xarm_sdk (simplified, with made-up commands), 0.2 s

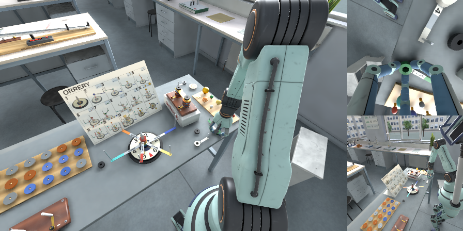R 264 -273 865, 0 -1 -100, 99 -12 0, 25, tips 0 -20 147, 19 11 147, -18 10 147. Base. Camera 34 168 1540, 52 -35 -78, -55 -84 0
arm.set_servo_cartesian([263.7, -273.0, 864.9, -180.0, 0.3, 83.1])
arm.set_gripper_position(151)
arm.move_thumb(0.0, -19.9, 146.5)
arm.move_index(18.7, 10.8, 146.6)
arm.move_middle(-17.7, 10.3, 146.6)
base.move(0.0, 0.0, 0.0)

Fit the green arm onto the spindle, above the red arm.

arm.set_servo_cartesian([263.7, -273.0, 864.4, -179.9, 0.3, 83.1])
arm.set_gripper_position(55)
arm.move_thumb(0.0, -1.9, 136.5)
arm.move_index(-5.3, -3.2, 131.6)
arm.move_middle(6.3, -3.7, 131.6)
